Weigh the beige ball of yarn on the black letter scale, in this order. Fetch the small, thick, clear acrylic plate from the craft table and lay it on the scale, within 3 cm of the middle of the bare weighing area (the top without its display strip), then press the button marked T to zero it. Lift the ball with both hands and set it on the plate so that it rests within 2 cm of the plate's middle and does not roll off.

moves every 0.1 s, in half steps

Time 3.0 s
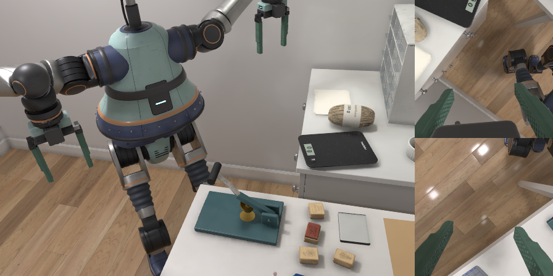C536 R407633407500600500588500548080e344585438 L538616520500600500412500453080e538576588

hold
R500504500 L500504500
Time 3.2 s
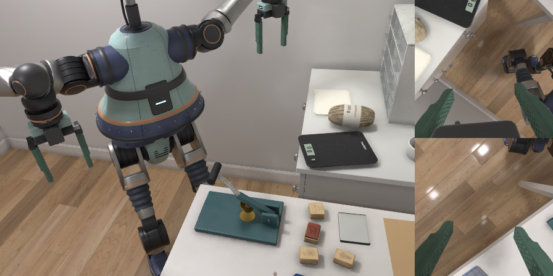C536 R407633407500600500588500548080e344585438 L538616520500600500412500453080e538576588

R500512500e500512500 L500512500e500512500
R500524500e500526500 L500524500e500526500
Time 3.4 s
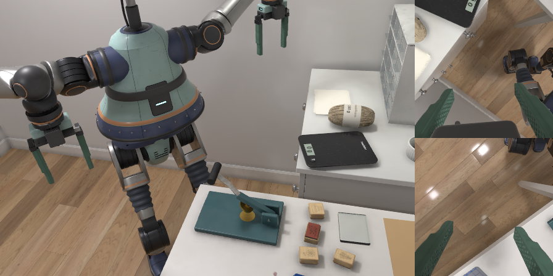C536 R406635407500600500588500548080e344586438 L538618520500600500412500453080e538577588

R500536500e500538500 L500536500e500536500
R500544500e500542500 L500546500e501542502
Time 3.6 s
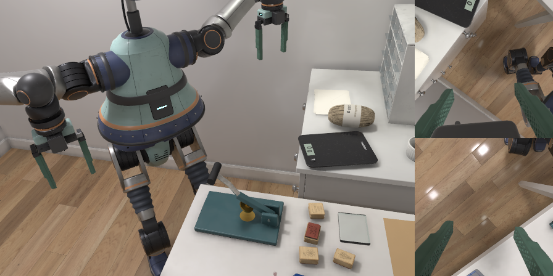C536 R407640407500600500588500548080e344590438 L538622520500600500412500453080e538581588

R500552500e498544501 L500552500e503548501
R500550500e500544500 L500548500e503548501
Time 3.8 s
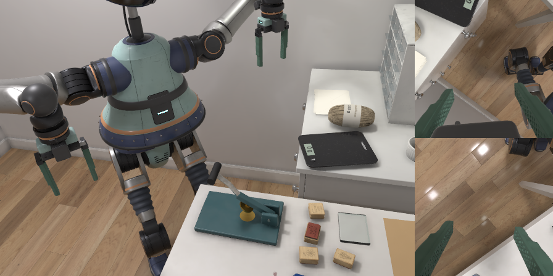C536 R407646407500600500588500548080e343595438 L538628520500600501412500453080e539586588

R500544500e500544500 L500544500e500544500
R500540500e500542500 L500540500e500540500
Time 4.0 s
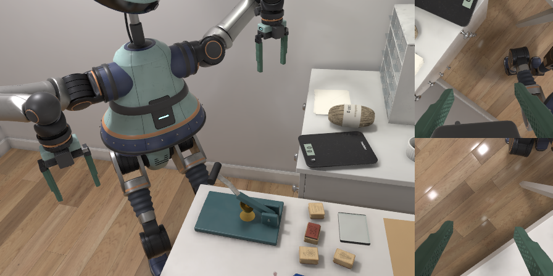C536 R407650407500600500588500548080e343599438 L538633520500600501412500453080e539591588

R500542500e500542500 L500540500e500540500
R500538500e500540500 L500538500e500538500
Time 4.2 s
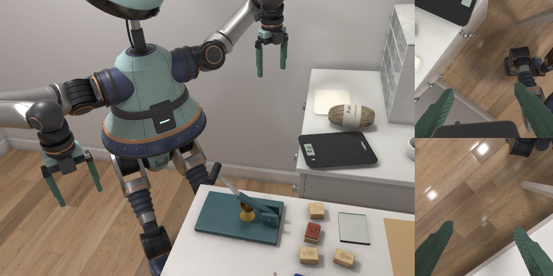C536 R407655407500600500588500548080e343604438 L538637520500600500412500453080e539595588

R500538500e500540500 L500540500e500540500
R500538500e500540500 L500540500e500540500
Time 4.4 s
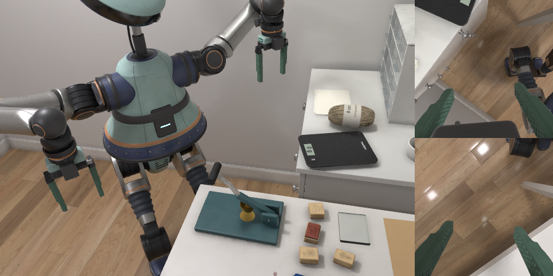C536 R407659407500600500588500548080e343608438 L538641520500600500412500453080e539600588

R500540500e500540500 L500540500e500540500
R500540500e500540500 L500538500e500540500
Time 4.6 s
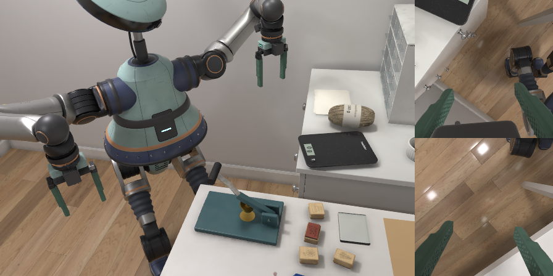C536 R407663407500600500588500548080e343613438 L538646520500600500412500453080e539604588

R500540500e500540500 L500538500e500540500
R500540500e500540500 L500540500e500540500
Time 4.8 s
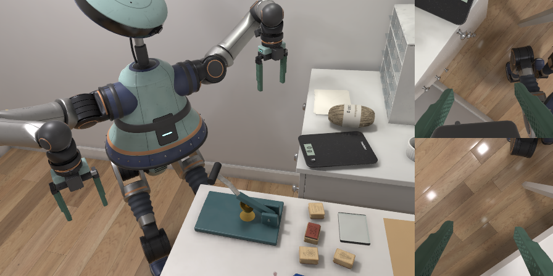C536 R407668407500600500588500548080e343617438 L538650520500600500412500453080e539608588

R500538500e500540500 L500540500e500540500
R500536500e500538500 L500536500e500538500
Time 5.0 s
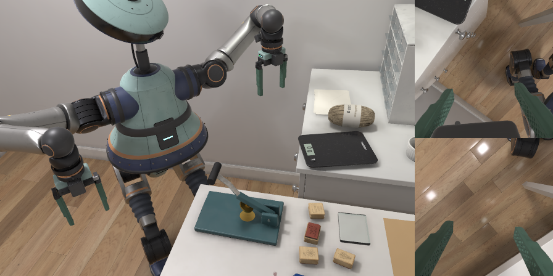C536 R407672407500600500588500548080e343621438 L538654520500600500412500453080e539613588

R500532500e501536502 L500532500e497534499
R500522500e503530501 L500522500e495526498
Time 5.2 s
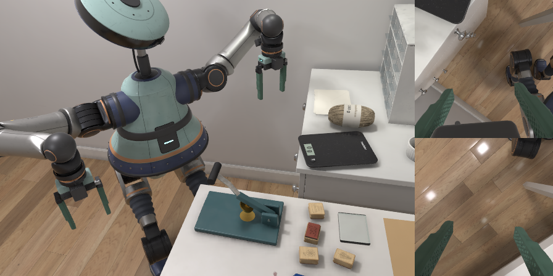C536 R406675407500600500588500548080e343625438 L538657520500600500412500453080e539617588

R500510500 L500510500
hold
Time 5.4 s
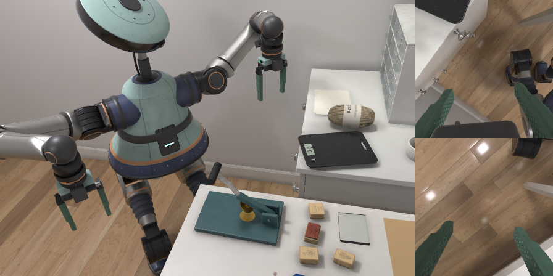C536 R407676407500600500588500548080e344628438 L538658520500600500412500453080e538618588

hold
hold
hold
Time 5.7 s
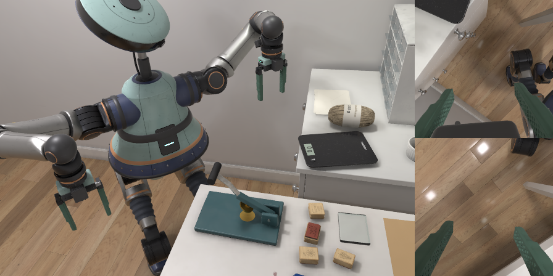C536 R407676407500600500588500548080e344627438 L538658520500600500412500453080e538618588

L511508495495502498500
L525516488488506496500e505522513
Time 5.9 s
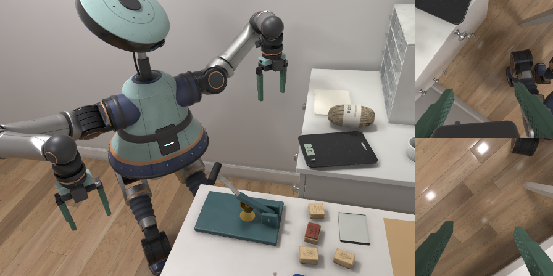C536 R406676407500600500588500548080e344627438 L539658520501600499412500453080e539619588

L541524479478512494500e505536522
L553530472471516488500e512560525
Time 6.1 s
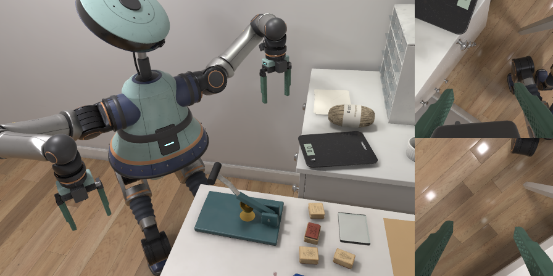C536 R407676407500600500588500548080e344627438 L543661518503600491410498457080e539623591

L555532467469516487500e515568522
L556530462467516488500e505556522
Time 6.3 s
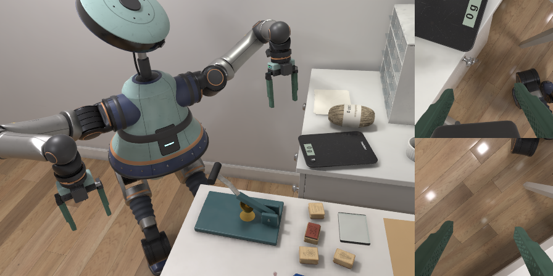C536 R407676407500600501588500548080e344627438 L549664514506598479407498463080e541631593

L552526459467516488500
L550524458469516487500
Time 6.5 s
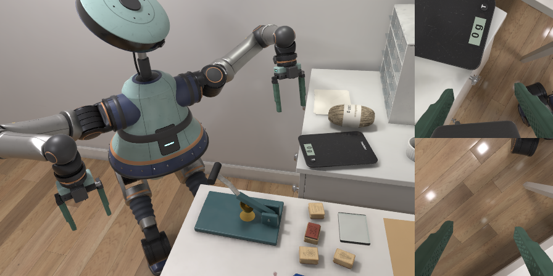C536 R407676407500600500588500548080e344627438 L555667509508594466405497469080e540635596

L546522455469516487500
L544520450469516489500
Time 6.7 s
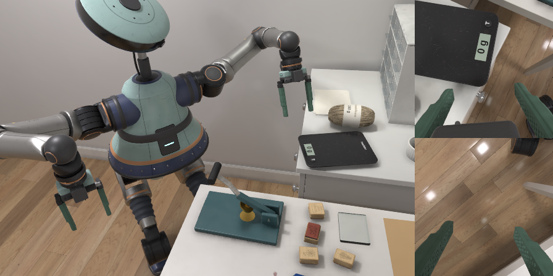C536 R407676407500600501588500548080e344627438 L560670504510589455403498476080e539637598

L545522441477516492500
L545524430487516495500
